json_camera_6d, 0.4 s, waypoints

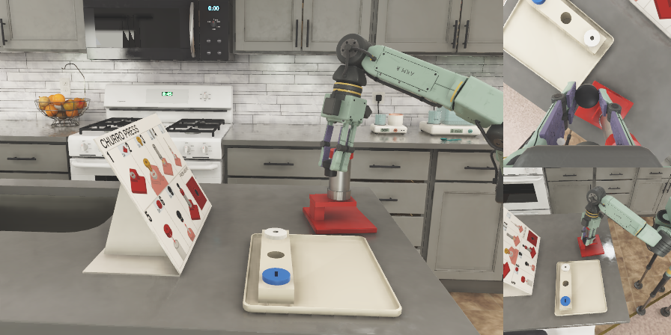R 181 -15 1007, -20 98 10, -57 -19 80, 37. Base. Camera 400, 1 -97 -23
{"arm": {"position": [0.181, -0.015, 1.007], "rotation": [-0.800, -0.103, -0.591, -0.567, -0.194, 0.801], "gripper": 0.037}, "base": [0.000, 0.000, 0.000]}

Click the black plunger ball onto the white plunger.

{"arm": {"position": [0.207, -0.106, 1.050], "rotation": [-0.973, -0.218, -0.072, -0.022, -0.224, 0.974], "gripper": 0.029}, "base": [0.000, 0.000, 0.000]}
